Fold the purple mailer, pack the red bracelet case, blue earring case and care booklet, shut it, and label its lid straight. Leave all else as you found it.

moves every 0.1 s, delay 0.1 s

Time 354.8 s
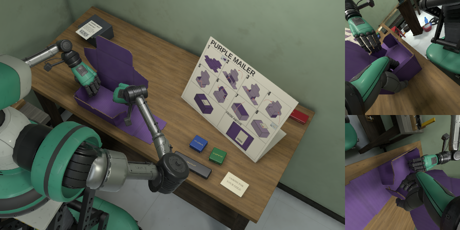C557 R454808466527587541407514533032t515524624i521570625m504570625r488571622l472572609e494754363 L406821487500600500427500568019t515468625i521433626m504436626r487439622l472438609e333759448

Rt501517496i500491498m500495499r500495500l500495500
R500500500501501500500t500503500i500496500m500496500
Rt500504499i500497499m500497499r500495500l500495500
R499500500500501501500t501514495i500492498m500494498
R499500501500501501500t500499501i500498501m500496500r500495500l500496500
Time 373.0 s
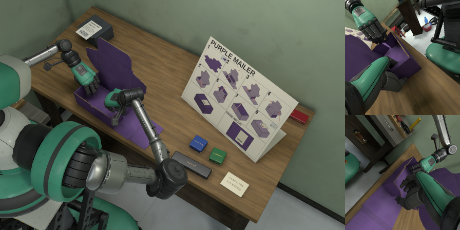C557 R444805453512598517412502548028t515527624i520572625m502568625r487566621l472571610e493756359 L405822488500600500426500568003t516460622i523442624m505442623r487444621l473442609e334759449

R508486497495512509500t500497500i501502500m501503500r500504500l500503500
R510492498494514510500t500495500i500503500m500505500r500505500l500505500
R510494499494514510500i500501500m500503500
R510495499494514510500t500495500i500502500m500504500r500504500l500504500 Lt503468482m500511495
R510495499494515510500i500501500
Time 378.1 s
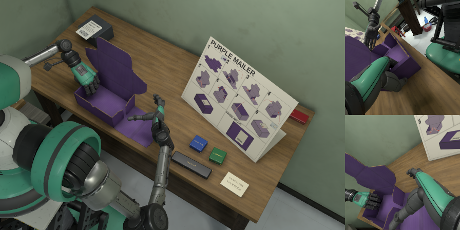C557 R465804457419522554558520579096t515469611i521626610m504627610r487626609l471621588e477769331 L405822488500600500426500568003t516460622i523442624m506443623r488445621l473442609e334759449

R477507509505503506500i500497503m500496504
R476505511503502504500t500503502i500496503m500496504e481511509
R476503513m500499500e491506510
R478501513501500500500t500511505i500492504m500496501r500499501l500499501e494505510
R482502512503500498500t500501501i500499500m500499500e487507510
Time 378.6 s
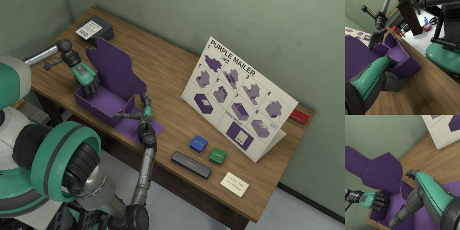C557 R453806463420511559560520578096t515472614i521621614m504622615r488622612l471618591e465776334 L405822488500600500426500568003t516461622i524442624m506443623r488445621l473442609e334759449

R486505509505500496500t500504502i500497502m500497502
R491507505509500493500t500496498i500503499m500500501
R497509501512500491500t500503501i500499501
R499508499508500493500t497497498i500502499
Rt490497498
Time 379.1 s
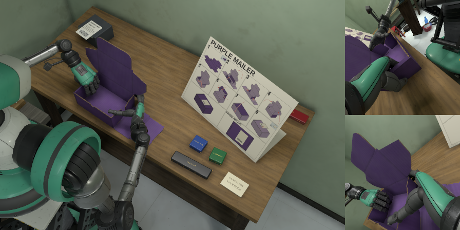C557 R447808467421510560561504579096t523476616i521618616m504620616r488621613l471617592e452781340 L405822488500600500426500568003t516461622i524442625m506443623r488445621l473442609e334759449

R500506498t489495498
R500506498502500498500t487495497i501501499 Li496522489m499512493r501507496
Rt485496498
Rt483498498 Li498520490
Rt486504502i500498502m500499501 Li502516493r501506497
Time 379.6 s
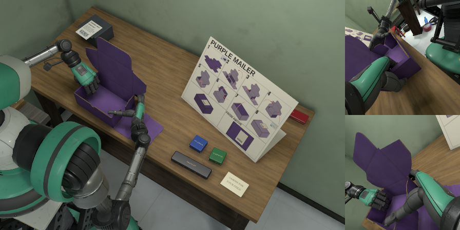C557 R447809467421511560561502579096t527472614i521620615m504620616r488621613l471617592e451781340 L405822488500600500427500568002t515461622i518443624m505443623r488445620l473442609e334759449

Rt489513506i499493503m500496501 Lt502470485i503514494m500512493
Rt491523509i499487505m500493502 L501499500t501472486r500505497
Rt490521507 L502499499t500476489i501513495m500511494r500504498
Rt489511504i500496502m500498501 L502499498t498483493i500509497m500509495r500503498
Rt489499500i500501501r500492505l500493506 L502499498501500500500t498489496i500505498m500506497r500502499
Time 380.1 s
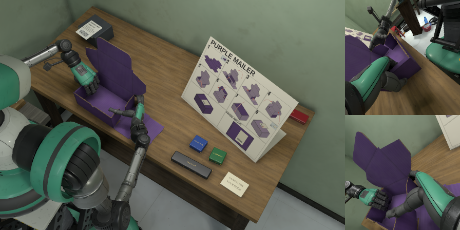C557 R447809467421511560561502579096t527489621i520610619m504614618r488621613l471617592e451781340 L405821487500600500427500568003t516461623i520442624m505444623r488445620l473442609e334759449

Rt488494499i501502501m500501501r500491506l500492507 L503499497t499496498i500502499m500502499r500501500
L503499497t500499500i500499500m500499500r500499500l500499500
R499503497t488493498i500501500 L502499497500500501500t500500499i500498500m500498500r500498500l500498500
R499503495t489498499i500497501m500498501r500503498l500502498 L501499497t500499499i500498500m500497500r500497500l500497500
R499503495t489503501i500496502m500497502r500503498 L501499498t500499499i500498500m500498500r500497500l500497500
